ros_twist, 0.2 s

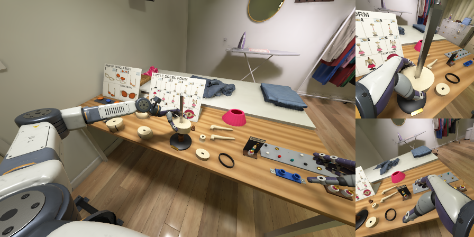R 479 -292 215, 35 74 -57, 91 -43 0, 96, tips 15 -12 123, 21 106 124, 4 106 125, -13 107 122, -28 104 102. L 573 209 145, -9 -70 -71, -98 18 -5, 79, tips 15 -1 124, 21 -95 126, 4 -95 125, -12 -92 121, -28 -93 108. Base. Head 23 39. Camera 129 34 573, 71 31 -64, 40 -92 0

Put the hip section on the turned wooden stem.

right_twist: {linear: {x: 0.000, y: 0.000, z: 0.000}, angular: {x: 0.00, y: 0.00, z: 0.00}}
right_gripper: {position: 0.096}
right_thumb: {thumb_x: 0.000, thumb_y: 0.000, thumb_z: 0.000}
right_index: {index_x: 0.000, index_y: 0.000, index_z: 0.000}
right_middle: {middle_x: 0.000, middle_y: 0.000, middle_z: 0.000}
right_ring: {ring_x: 0.000, ring_y: 0.000, ring_z: 0.000}
right_little: {little_x: 0.000, little_y: 0.000, little_z: 0.000}
left_twist: {linear: {x: 0.001, y: -0.003, z: -0.126}, angular: {x: 0.05, y: -0.01, z: -0.01}}
left_gripper: {position: 0.064}
left_thumb: {thumb_x: 0.000, thumb_y: 0.000, thumb_z: 0.000}
left_index: {index_x: 0.000, index_y: 0.000, index_z: 0.000}
left_middle: {middle_x: 0.000, middle_y: 0.000, middle_z: 0.000}
left_ring: {ring_x: 0.000, ring_y: 0.000, ring_z: 0.000}
left_little: {little_x: 0.000, little_y: 0.000, little_z: 0.000}
cmd_vel: {linear: {x: 0.000, y: 0.000}, angular: {z: 0.00}}
head: {pan: 0.00, tilt: 0.00}
